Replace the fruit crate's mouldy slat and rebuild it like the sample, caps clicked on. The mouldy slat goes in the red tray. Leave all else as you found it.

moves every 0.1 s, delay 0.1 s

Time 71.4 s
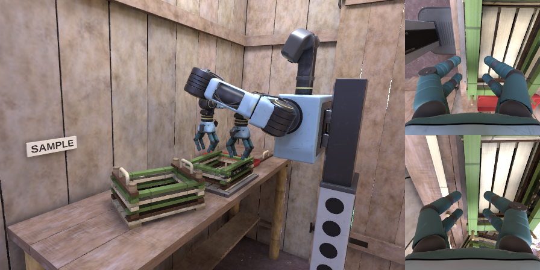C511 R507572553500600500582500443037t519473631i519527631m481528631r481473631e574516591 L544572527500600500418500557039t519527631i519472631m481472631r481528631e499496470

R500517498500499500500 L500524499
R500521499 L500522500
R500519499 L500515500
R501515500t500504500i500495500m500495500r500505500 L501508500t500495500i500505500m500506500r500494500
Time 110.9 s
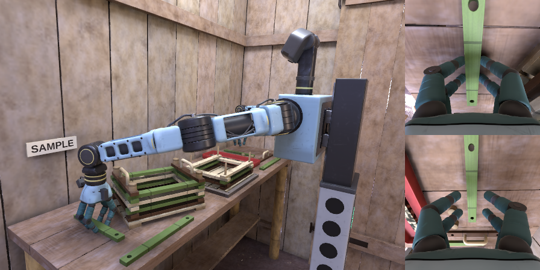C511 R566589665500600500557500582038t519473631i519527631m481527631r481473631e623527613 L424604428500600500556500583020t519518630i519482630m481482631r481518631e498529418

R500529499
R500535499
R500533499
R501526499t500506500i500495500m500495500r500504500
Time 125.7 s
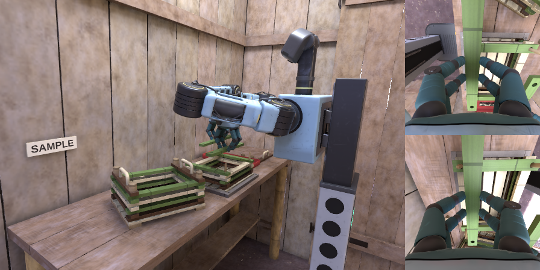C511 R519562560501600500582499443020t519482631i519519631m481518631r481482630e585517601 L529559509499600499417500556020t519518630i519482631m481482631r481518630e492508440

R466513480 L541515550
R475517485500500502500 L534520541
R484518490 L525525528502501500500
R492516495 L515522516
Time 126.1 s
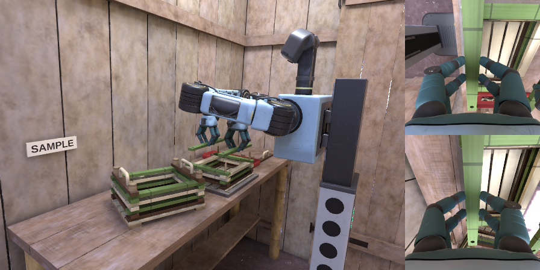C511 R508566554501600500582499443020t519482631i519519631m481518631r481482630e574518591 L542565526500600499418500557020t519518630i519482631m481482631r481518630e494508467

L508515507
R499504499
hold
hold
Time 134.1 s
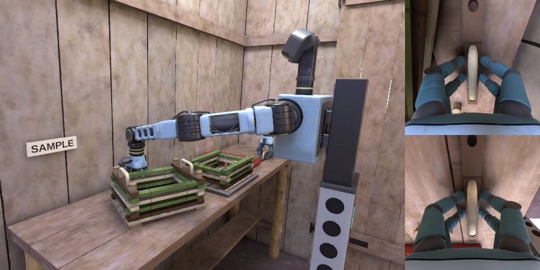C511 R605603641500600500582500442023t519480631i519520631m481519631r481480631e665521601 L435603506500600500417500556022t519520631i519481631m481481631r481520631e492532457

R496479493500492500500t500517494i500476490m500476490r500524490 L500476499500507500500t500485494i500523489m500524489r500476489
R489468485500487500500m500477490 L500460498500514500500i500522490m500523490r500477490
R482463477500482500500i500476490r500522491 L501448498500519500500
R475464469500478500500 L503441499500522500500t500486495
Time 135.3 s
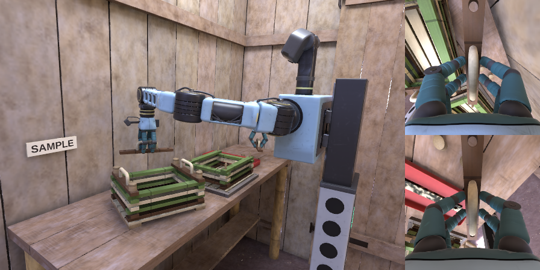C511 R584579616500600500600500497020t519482630i519518631m481518631r481481630e660521605 L447562508499600500462500592020t519519630i519483630m481483631r481519631e491513444

R467475459500477501500 L555469505500523499500
R467476459499477501500e462496515 L556471506500523499500e502494492
R467478459499477500500 L557474506500523499500e502491494
R466480458499476500500 L558480506500523499500e502492496
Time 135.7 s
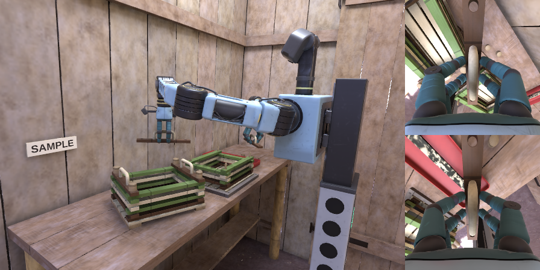C511 R573571602500600501597500523020t519482630i519518631m481518631r481481630e649521610 L464552510499600500487500599020t519519630i519483630m481483631r481519631e492510439

R466483457500476500500 L559488506500523499500e501494499
R465487456500476500500 L559500506500523499500e500499501
R465490456500477500500 L558511506500523499500e499503504
R464494455499477501500 L555522506500523498500e498507504
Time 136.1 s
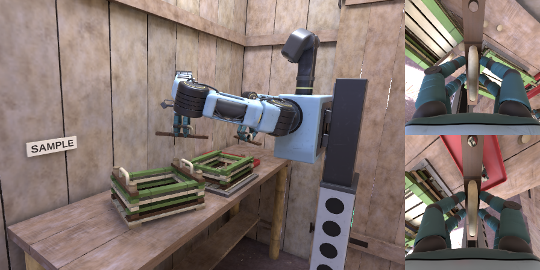C511 R562565589501600501587499549020t519482630i519518631m481518631r481481630e633518613 L483547512498600500513500599020t519519630i519483630m481483631r481519631e492508437

R464498455499477501500 L552531506500523498500e498508506
R465502456499477501500 L548539505500523498500e497514507
R467506458500478501500 L543543505500523499500e497514509
R474511467500481501500 L533541503500520499500e497516508
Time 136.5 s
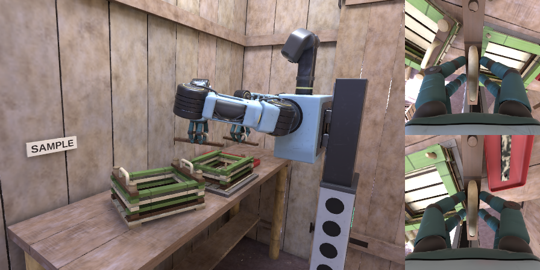C511 R549565573501600500570499572020t519482630i519518631m481518631r481481630e611517612 L501557515499600500541500591020t519519630i519483630m481483631r481519631e491511440

R482515476500485501500 L522535502500516499500
R490512487 L512523500
L506512500
L503504500
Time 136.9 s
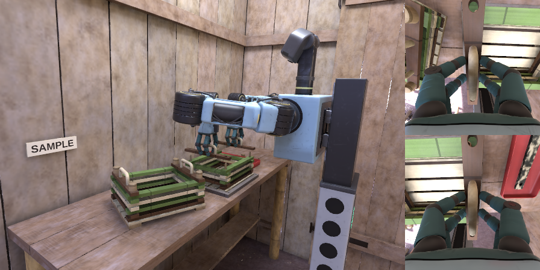C511 R543568565500600501558499582020t519482630i519518631m481518631r481481630e604518610 L508568515500600500555500583020t519519630i519483630m481483631r481519631e491514441

R501500499
hold
hold
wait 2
R502500500
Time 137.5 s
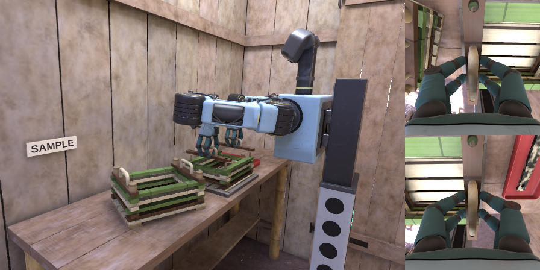C511 R542569565500600500557500582020t519482630i519518631m481518631r481481630e604519610 L508569516500600500556500583020t519519630i519483630m481483631r481519631e491515441

hold
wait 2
R500503500500499500500t500514495i500476489r500522490 L501503499500501500500
R500508500 L500508499
R500514500 L500514499
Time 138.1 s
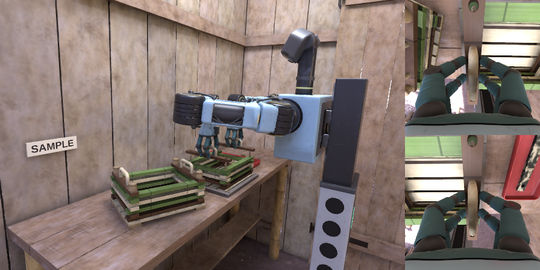C511 R542570565500600500557500582020t519482630i519518631m481518631r481482630e604519610 L508569516500600500557500582020t519519630i519483630m481483631r481519631e491515441

R501518500500499500500 L500518499
R501519500 L501518499r500476489
R501517500 L501516500
R501511499 L501511500
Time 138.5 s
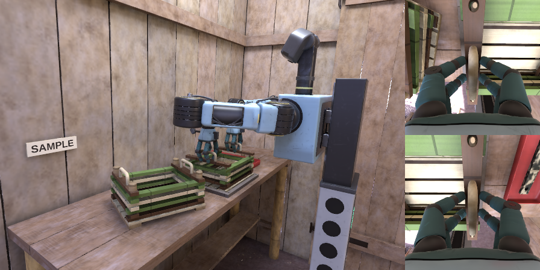C511 R542575565500600500556500583020t519482630i519518631m481518631r481482630e604521610 L508575515500600500557500582020t519519630i519483630m481483631r481519630e491517441

hold
hold
hold
hold
R501500500t500507498i500487496m500488496r500512496 L501500499t500493498i500512496m500512496r500488496
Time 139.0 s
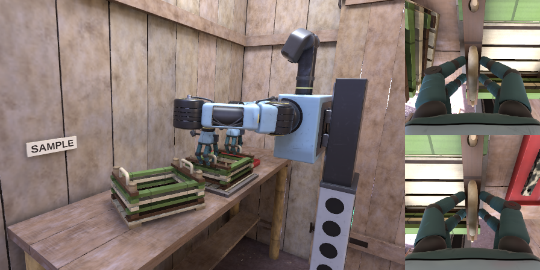C511 R542578565500600500556500583020t519482630i519518631m481518631r481482630e604522610 L508577516500600500557500582020t519519630i519483630m481483631r481519630e491518441

Rt500501500i500500499m500500501r500499500 Lt500499500i500499500m500501500r500501500
Rt500498500i500502500m500502500r500498500 Lt500502500i500498500m500498500r500502500
R501499500t500496500i500504500m500504500r500496500 L501499499t500504500i500496500m500496500r500504500
R501492500t500493500i500507500m500507499r500494500 L501492500t500506500i500493500m500492500r500506500
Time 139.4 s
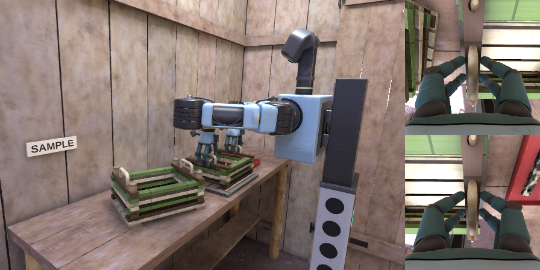C511 R542578565500600500556500583024t519480631i519520631m481520631r481479631e604522610 L508577515500600500557500582024t519521630i519480631m481480631r481521631e491518441

R501482499t500499500i500498500m500498500r500503500 L501483500t500502501i500502500m500501500r500497500
R501464499500502500500t500507499i500490498m500489498r500509498 L501472500t500494500i500510498m500511498r500490498
R501450500500504500500t500504500i500496500m500496500r500503500 L500466500t500497501i500504500m500505500r500496500
R503443503500506500500t500504501i500498501m500499501r500502501 L497466501t500496500i500502500m500502500r500498500
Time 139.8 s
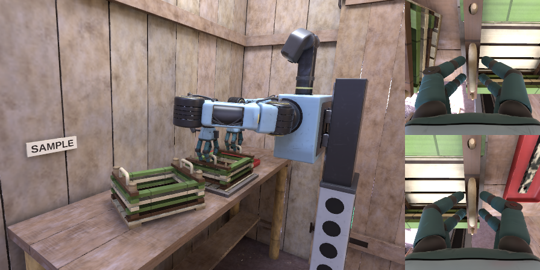C511 R542568565500600500557500582020t519481630i519517630m481516630r481482630e604519610 L508570516500600500557500582021t519520631i519483630m481484630r481517630e491516441

R505445507500506500500t500503499i500494498m500494498r500506499 L493469504t500496499i500506499m500506499r500495499
R510456515500506499500t500501500i500500501m500501500r500501500 L487477508500500500500t500490497i500515495m500515495r500485495
R515470523500505499500i500501500r500499500 L480483513t500498499i500503499m500503499r500498499
R521489533500505499500t500499501i500503501 L473491517500497500500t500502501i500494502m500494502r500505502
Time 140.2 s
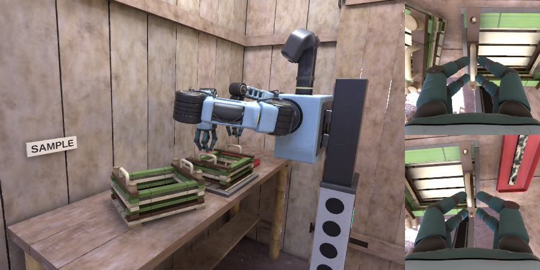C511 R544554568500600500562500578017t519483630i519516630m481515630r481484630e605514611 L505562517500600500557500582007t519514629i519491628m481491628r481510628e491513442

R526504542500506500500m500502501r500498501 L467498521500495500500m500490503e500497518
R529517549500506500500 L464506523500492501500
R532525553500507500500 L464512524500491501500
R533529554500507500500 L465518523501490501500
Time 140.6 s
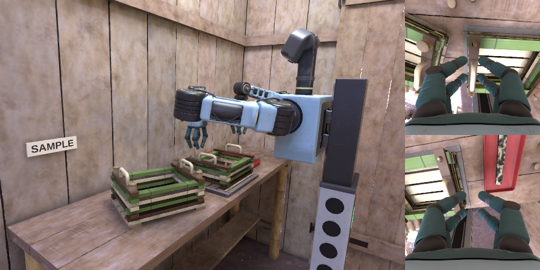C511 R553556584499600499568501574019t519482631i519518631m481518631r481481631e622517614 L493563525501600500551500586018t519518631i519483631m481483631r481517631e491513449

R534530555501507499500 L466524521501490501500
R534530555501507500500 L467527520501490501500
R534530555501508499500 L467528520501490501500
R534531555501508500500 L467529520500490501500
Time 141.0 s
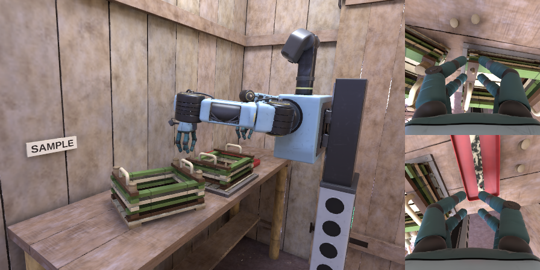C511 R562565600500600499573501569020t519482631i519518631m481518631r481481631e635520613 L483569531501600500542500591019t519518631i519483631m481482631r481518631e491515454

R534531555501508500500 L467529520500490501500
R533531555501507500500 L469530519500490501500
R533532554501507500500 L471530518501490501500
R531534551501507500500 L476532514501491502500
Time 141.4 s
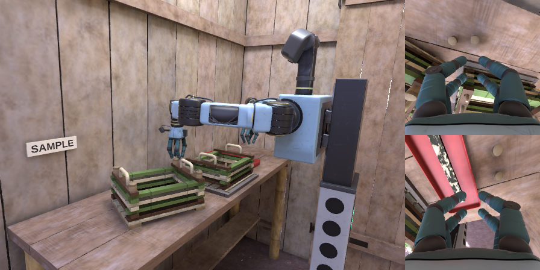C511 R574577621500600499579501561020t519482631i519518631m481518631r481481631e650522609 L471580539501600499531500595019t519518631i519483631m481482631r481518631e493521466

R528537545501507500500 L482533510501492502500
R521536533501506500500 L488529506501493501500
R514533521501505500500 L494524502501495501500
R507522510 L497515500
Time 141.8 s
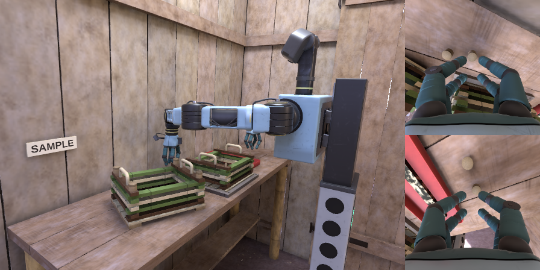C511 R581588633500600499583501556020t519482631i519518631m481518631r481481631e653523608 L466589542501600500523500597019t519518631i519483631m481482631r481518631e494524470

L500508499500498501500
hold
R500500499
hold
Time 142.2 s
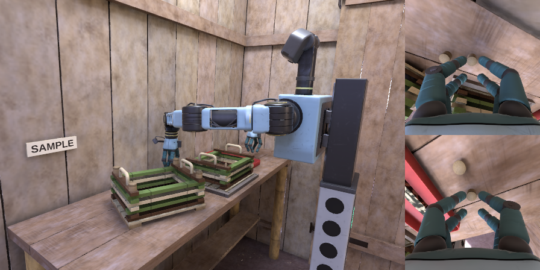C511 R582592635500600500584500554020t519482631i519518631m481518631r481481631e653523608 L466592542500600500521500598019t519518631i519483631m481482631r481518631e495526471

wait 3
R499498498
hold
hold
R500499498
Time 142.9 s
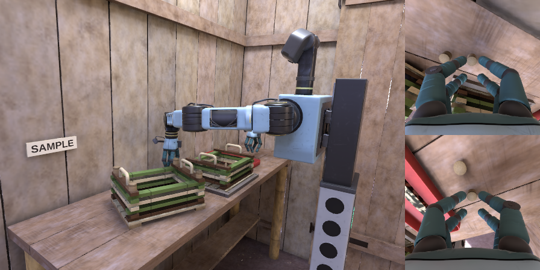C511 R582592635500600500584500554020t519482631i519518631m481518631r481481631e653523608 L466592542500600500521500598019t519518631i519483631m481482631r481518631e495526471

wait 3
R500506498 L500506498
R500513498 L500513498
R500522498 L500522498
R500526498 L500527498
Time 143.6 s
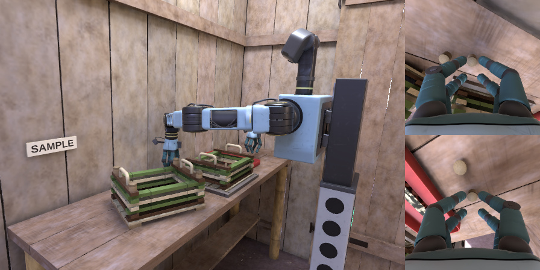C511 R582594635500600500584500554020t519482631i519518631m481518631r481481631e653524608 L466593542500600500521500598019t519518631i519483631m481482631r481518631e495527472

R500525498 L500525498
R500519498 L500520499
R501511499 L501512499
hold
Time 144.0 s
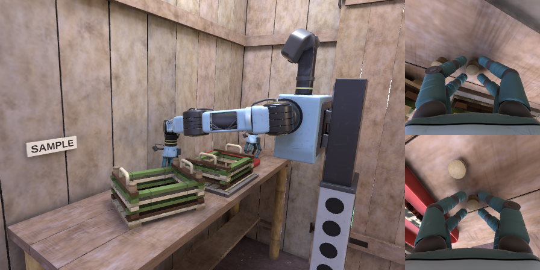C511 R582602635500600500584500555020t519482631i519518631m481518631r481481631e651525609 L466601542500600500521501598019t519518631i519483631m481482631r481518631e496531473

hold
Rt500505500i500495500m500495500r500505500 Lt500496500i500505500m500505500r500495500
R500499498
Rt500505500i500495500m500495500r500505500 Lt500496500i500505500m500505500r500495500
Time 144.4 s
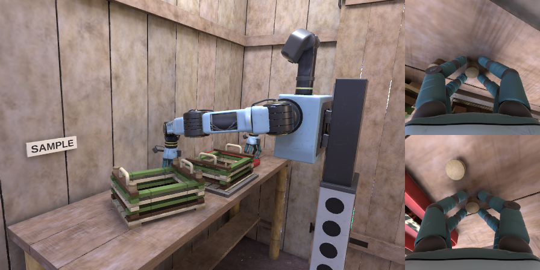C511 R582603635500600500584500554018t519483631i519517631m481518631r481482631e651525609 L466603542500600500521500598017t519517631i519483631m481483631r481517631e496531473

Rt500505500i500495500m500495500r500505500 Lt500496500i500505500m500505500r500495500
Rt500505500i500495500m500495500r500505500 Lt500496500i500505500m500505500r500495500
Rt500505500i500495500m500495500r500505500 Lt500496500i500505500m500505500r500495500
Rt500505500i500495500m500495500r500505500 Lt500496500i500505500m500505500r500495500
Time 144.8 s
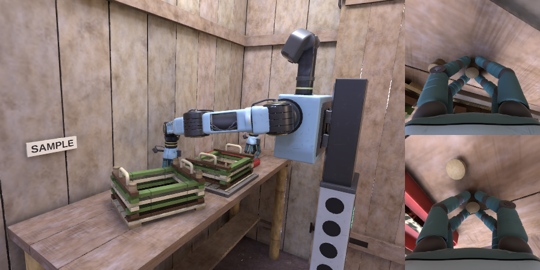C511 R582603634500600500584500554005t519490631i519511631m481511631r481489631e651525609 L466603542500600500521500598006t519511631i519490631m481489631r481511631e496531473

Rt500505500i500495500m500495500r500505500 Lt500496500i500505500m500505500r500495500
Rt500501499i500499499m500498499r500502499 Lt500496500m500504500
R500495499t500509496i500486494m500487494r500513494 L500495498t500498499i500504498m500504498r500496498
R500490498t500517491i500475486m500476486r500524486 L500489499t500496498i500507497m500507497r500493497
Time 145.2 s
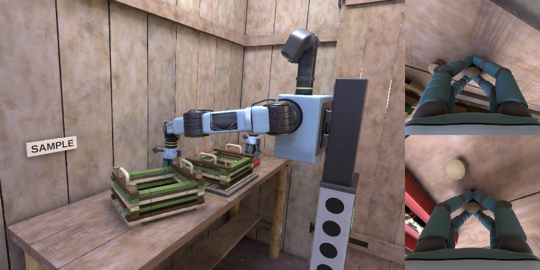C511 R582603634500600500584500554000t519494632i519508632m481507631r481493631e651525609 L466603542500600500521500598000t519507631i519494632m481493632r481507632e496531473

R498479492500502500500t500521488i500469480m500470480r500530480 L501474499501498500500
R496470484500504500500r500529481 L501459498501496500500
R492464469500506500500 L504444496500494500500t500490496i500516492m500517492r500483492
R489465456500507499500 L507437493500493500500t500483491i500527483m500527483r500473483
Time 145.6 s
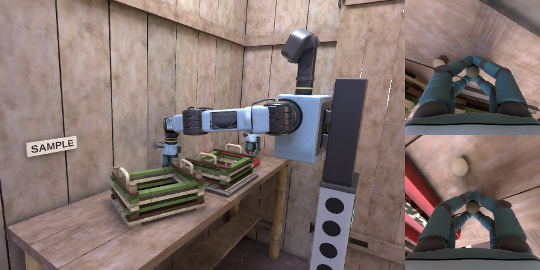C511 R581598633500600500585500553000t519496630i519505631m481505630r481495630e652524608 L466596542500600500519500598000t519507631i519495631m481494631r481506631e495528472

R487468446500507500500 L515436489500493499500t500480488i500530479m500531479r500469479
R486473441500508500500 L522439485500493499500
R485475439500508500500 L530445479499493499500
R484477438499508500500e485497507 L538451474499493500500t500481489e495477470
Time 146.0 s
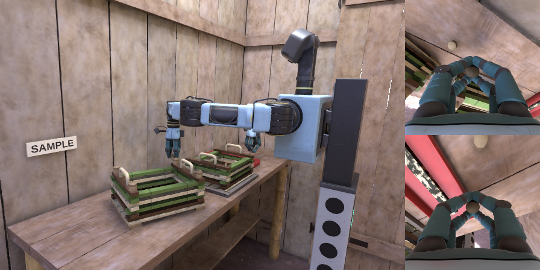C511 R577587618500600501589500546000t519496630i519505631m481505630r481495630e653523608 L470576540500600501512499599000t519505630i519496631m481495631r481505631e493519466

R484477438499508499500 L546460468499492500500e496478465
R485477437499508499500 L551467465500492499500e497482463
R485477437499508500500 L555477462500492499500
R485477437500508500500 L557485461499492499500
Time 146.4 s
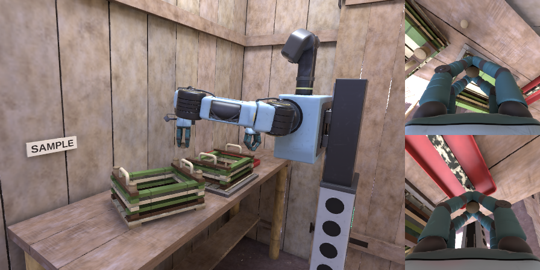C511 R572580598500600500593500538000t519496630i519505631m481505630r481495630e648523610 L483562531499600501503499600000t519505630i519496631m481495631r481505631e491512454

R485478438500508500500e455496510 L559493460499492499500
R484478438500508500500e448494509 L560499460499492498500
R484478438499507500500e444493505 L560504460499492498500
R485479438499507500500e440491502 L560507460499493498500
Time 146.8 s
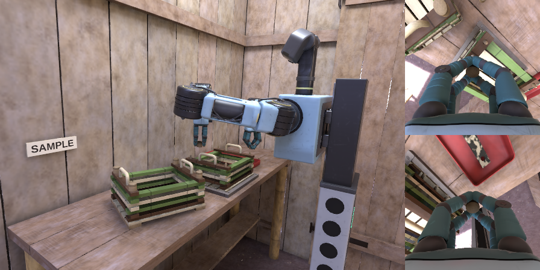C511 R567573578500600501596500529000t519496630i519505631m481505630r481495630e635522613 L502558519498600501494499600000t519505630i519496631m481495631r481505631e491510443

R486483441499507500500 L556512462499493499500
R488489447499507500500 L551517466499493499500
R490497459499505500500 L539522474499494499500
R493504472499504500500 L527524483499496498500
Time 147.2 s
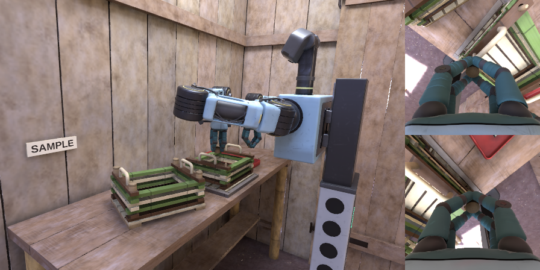C511 R563567559500600501598500521000t519496630i519505631m481505630r481495630e616519613 L520562507499600501486499599000t519505630i519496631m481495631r481505631e492510436

R497506485 L515519491500497498500
hold
hold
L502500499500500500500
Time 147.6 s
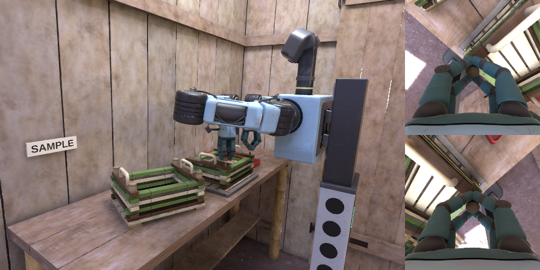C511 R561568552500600500598500518000t519496630i519505631m481505630r481495630e608519612 L526568503500600500482500598000t519505630i519496631m481495631r481505631e492513435

hold
R500500499
R500502499 L501502499
R500506499 L501506499
R500510499 L500510498
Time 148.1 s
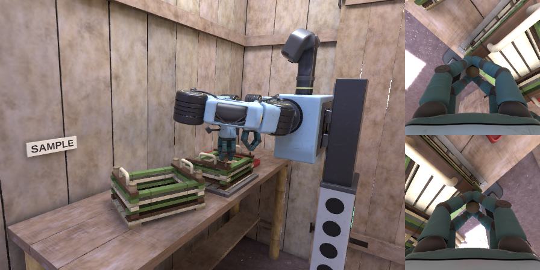C511 R561568552500600500598500518000t519496630i519505631m481505630r481495630e608519612 L527568503500600500482500598000t519505630i519496631m481495631r481505631e492513435

R500513499 L500512499
R501511499 L500511499
R501507499
Rt500515492i500478486m500478487r500521487 Lt499487493i500523486m500523486r500477486
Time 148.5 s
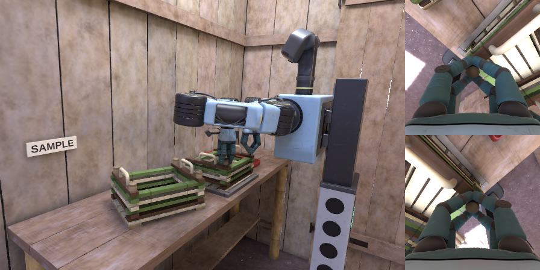C511 R561572552500600500598500518000t519496630i519505631m481505630r481495630e608521612 L526572502500600500482500598000t519505630i519496631m481495631r481505631e492515434

Rt500509496i500486493m500487493r500513493 Lt499492497i500515493m500515493r500485493
Lm500515492
Li500515492r500485492
Rt500511495i500484492m500484492r500515492 Lt500491496
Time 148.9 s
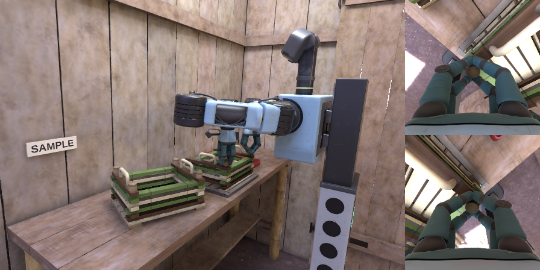C511 R561573552500600500598500518000t519495631i519506631m481505630r481495630e608522612 L526573502500600500482500598000t518506631i519495631m481494631r481505631e492515434

Rt500513493i500481489m500481490r500518490
R501500500t500515492i500478487m500479488r500521488
Rt500513494i500480489m500481490r500519490
Rt500509496i500485493m500486493r500514493
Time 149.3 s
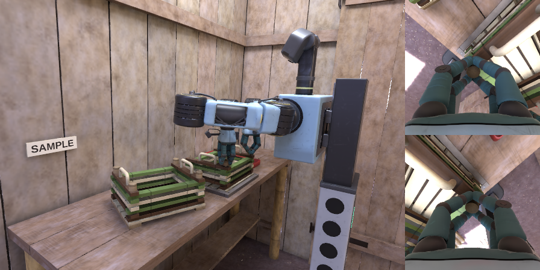C511 R561573552500600500598500518000t519496630i519506631m481505630r481495630e608522612 L526573502500600500482500598000t519506631i519495631m481494631r481505631e492515434

R501500500
hold
Rt500510495i500484492
Ri500483491m500484492r500515492
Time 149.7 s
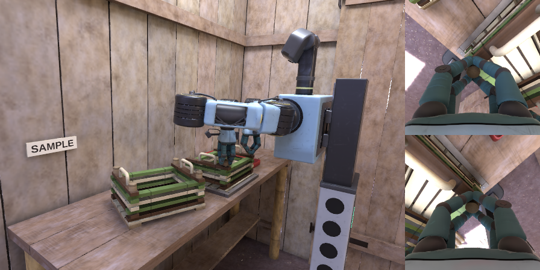C511 R561573552500600500598500518000t519495631i519506631m481505631r481495630e608522612 L526573502500600500482500598000t519506631i519495631m481494631r481505631e492515434

Lm500515492r500485492
Rt500506497i500489494m500490495r500510495 Lt500495498i500509495m500510495r500491495
R501499500t500497499i500500498m500501499r500499499 L501499500t500503499i500498498m500499498r500502498
R501498500t500490500i500508500m500509500r500491500 L501498500t500508501i500491500m500492500r500509500
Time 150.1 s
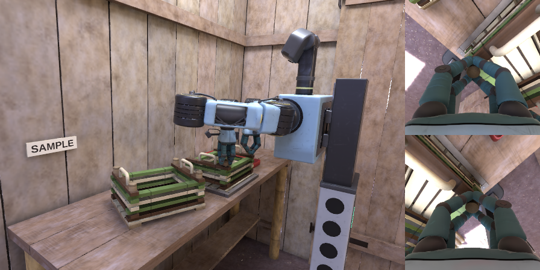C511 R561573552500600500598500518000t519495631i519506631m481506631r481494631e608522612 L526573502500600500482500598000t519507631i519495631m481494631r481506631e492515434

R501497500i500509500m500509500 L501497500t500508500i500490500m500491500r500509500
R501494499i500507501r500493501 L501494499i500492501
R501490499 L501491499t500502500
R501487498 L502488499
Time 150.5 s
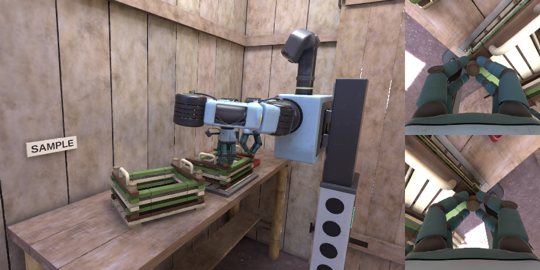C511 R561572552500600500598500518012t519486631i519514631m481514631r481486631e608521612 L527571502500600500482500598013t519515631i519486631m481486631r481514631e492515434

R502486497 L504487500
R502488493 L508488501
R503491489 L511491502
R503495488 L512495502
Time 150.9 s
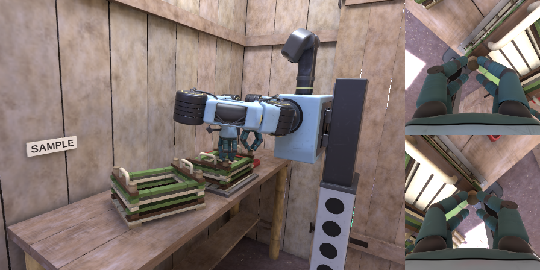C511 R561568551500600500598500518013t519485631i519515631m481515631r481485631e607520611 L528568503500600500482500598014t519515631i519485631m481485631r481515631e492513435

R503498489 L511499502
R502500492 L508500501
hold
hold
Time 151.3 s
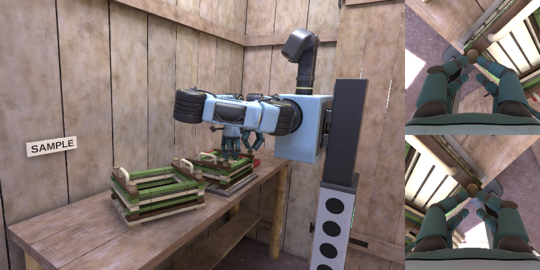C511 R562567548500600500598500518013t519485631i519515631m481515631r481485631e604519611 L531567503500600500482500598014t519515631i519485631m481485631r481515631e491512438

Rt500504500i500495500m500496500r500505500 Lt500495500i500505500m500505500r500495500
hold
Rt500504500i500495500m500496500r500505500 Lt500495500i500506500m500505500r500495500
Rt500504500i500495500m500496500r500505500 Lt500495500i500506500m500505500r500495500
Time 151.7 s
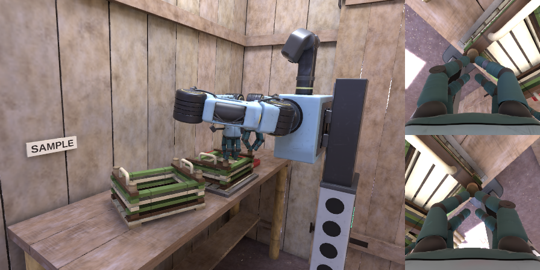C511 R562567547500600500598500518006t519489631i519511631m481512631r481489631e604519610 L531567503500600500482500598006t519511631i519489631m481489631r481511631e491512438

Rt500504500i500495500m500496500r500505500 Lt500495500i500506500m500505500r500495500
Rt500504500i500495500m500496500r500505500 Lt500495500i500505500m500505500r500495500
Rt500504500m500496500 Lt500497499i500505498m500504498r500496498
R501502500m500496500 L501503500t500495498i500509496m500508497r500493497
R501505500t500504498i500493497m500495498r500506497 L501506500i500508497m500506498r500494498
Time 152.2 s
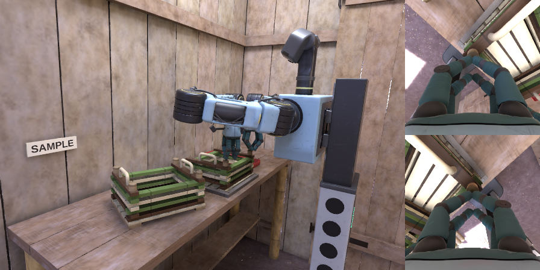C511 R562567547500600500598500518000t519493631i519507632m481508631r481494632e604519610 L531567503500600500482500598000t519506631i519493632m481493631r481507631e491512438

R501508499t500504498i500492497m500494498r500507497 L501508500i500507497
R501510499r500507497 L501509499m500505498
R500512499t500506497i500489495m500492496r500510495 L501511499t500494497i500510495m500509496r500491496
R500513499t500506498r500510496 L500512500i500510496
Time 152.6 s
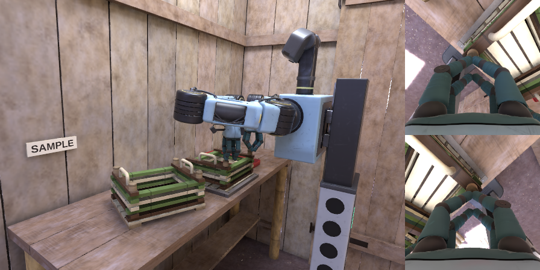C511 R562568547500600501598500518000t519494631i519506631m481507631r481495631e604519610 L531568503499600501482499598000t519506631i519494631m481494631r481506631e491513438

L500513500t500494498
R500513499i500489496 L500512500
hold
hold
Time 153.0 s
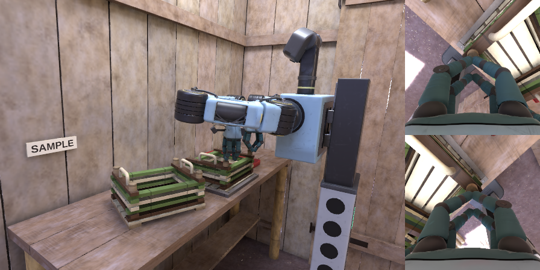C511 R562569547499600502598501518000t519494630i519506631m481507631r481495631e604519610 L531569503498600501482499598000t519506630i519494631m481494631r481506631e491513439

R498501501500500500500 L498501501500500500500
hold
hold
hold
